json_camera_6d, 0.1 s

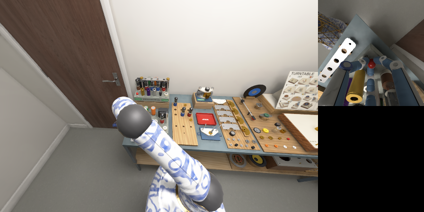R -204 153 779, 0 66 75, -17 -74 66, 13, tips 0 -13 147, 14 7 147, -13 7 147. Base. Head 3 48. Camera 1613, 0 -67 -74
{"arm": {"position": [-0.204, 0.153, 0.779], "rotation": [-0.985, 0.130, -0.112, -0.172, -0.736, 0.655], "gripper": 0.013, "thumb": [0.000, -0.013, 0.147], "index": [0.014, 0.007, 0.147], "middle": [-0.013, 0.007, 0.147]}, "base": [0.000, 0.000, 0.000], "head": [0.055, 0.837]}

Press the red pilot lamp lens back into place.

{"arm": {"position": [-0.204, 0.163, 0.791], "rotation": [-0.985, 0.132, -0.111, -0.172, -0.733, 0.658], "gripper": 0.000, "thumb": [0.000, -0.003, 0.142], "index": [-0.001, 0.000, 0.139], "middle": [0.002, -0.001, 0.139]}, "base": [0.000, 0.000, 0.000], "head": [0.055, 0.837]}
